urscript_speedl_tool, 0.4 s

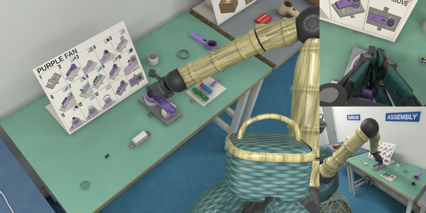R -28 1125 946, -42 79 45, 74 1 67, 2. Base. Camera 1189, 0 79 61, 100 0 0

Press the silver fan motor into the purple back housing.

speedl(in_tool([-0.011, 0.000, 0.013, 0.00, 0.00, 0.00]), a=5)
rq_move(255)
set_base([0.000, 0.000, 0.000])
